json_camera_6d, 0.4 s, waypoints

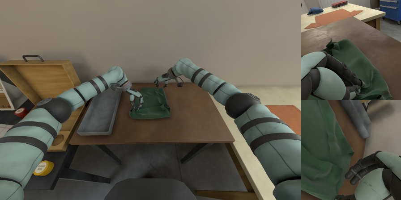R 71 -93 663, 1 45 89, -98 -16 9, 30, tips 13 18 104, 18 61 105, 3 60 105. L -75 43 559, 0 96 29, -100 1 -3, 0, tips 12 -35 102, 18 -45 105, 4 -44 104. Base. Head 0 39. Camera 480, 0 -66 -75
{"right": {"position": [0.071, -0.093, 0.663], "rotation": [-0.182, 0.880, -0.438, -0.983, -0.161, 0.086], "gripper": 0.030, "thumb": [0.013, 0.018, 0.104], "index": [0.018, 0.061, 0.105], "middle": [0.003, 0.060, 0.105]}, "left": {"position": [-0.075, 0.043, 0.559], "rotation": [0.029, 0.287, -0.957, -1.000, 0.005, -0.029], "gripper": 0.000, "thumb": [0.012, -0.035, 0.102], "index": [0.018, -0.045, 0.105], "middle": [0.004, -0.044, 0.104]}, "base": [0.000, 0.000, 0.000], "head": [-0.001, 0.679]}

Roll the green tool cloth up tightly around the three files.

{"right": {"position": [0.071, -0.093, 0.663], "rotation": [-0.182, 0.880, -0.438, -0.983, -0.161, 0.086], "gripper": 0.030, "thumb": [0.013, 0.018, 0.104], "index": [0.018, 0.060, 0.105], "middle": [0.003, 0.060, 0.105]}, "left": {"position": [-0.073, 0.037, 0.564], "rotation": [0.029, 0.288, -0.957, -1.000, 0.004, -0.028], "gripper": 0.000, "thumb": [0.013, -0.038, 0.101], "index": [0.018, -0.043, 0.103], "middle": [0.004, -0.045, 0.104]}, "base": [0.000, 0.000, 0.000], "head": [-0.002, 0.679]}
